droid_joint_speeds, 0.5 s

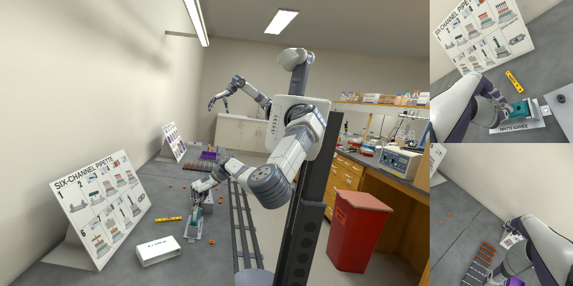R joints 82 103 -51 129 -86 80 -151, 376 -409 462, 0 0 -100, 100 0 0, 96, tips 15 -12 123, 21 106 124, 4 106 125, -13 107 122, -28 104 102. L joints 46 47 -86 124 8 -84 96, 444 158 98, 7 -2 -100, -97 -22 -6, 2, tips 15 -34 124, 16 -57 126, 7 -45 65, -10 -42 57, -22 -41 52. Torso joints 805. Base. Camera 434 1026 565, -4 -98 -22, -99 2 12

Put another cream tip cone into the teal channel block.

[0.00, 0.01, 0.00, 0.00, 0.00, 0.00, 0.00, 0.00, 0.000, 0.000, 0.000, 0.000, 0.000, 0.000, 0.000, 0.000, 0.000, 0.000, 0.000, 0.000, 0.000, 0.000, 0.000, 0.11, -0.02, 0.03, 0.12, 0.12, -0.14, -0.04, 0.89, -0.003, 0.021, 0.003, -0.004, -0.025, 0.003, 0.000, 0.000, 0.002, 0.000, 0.000, 0.000, 0.000, 0.000, 0.000, 0.000, 0.000, 0.000, 0.000]
